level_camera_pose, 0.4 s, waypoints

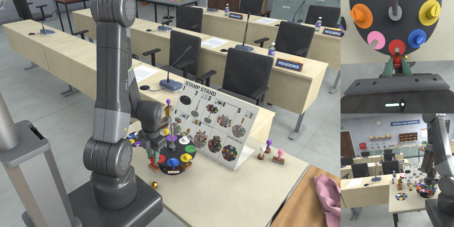R -82 726 774, 0 100 0, 76 1 -65, 23. Base. Camera 850, -1 55 83, 100 2 0
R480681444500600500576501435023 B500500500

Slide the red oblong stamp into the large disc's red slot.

R485684449500600500576501435001
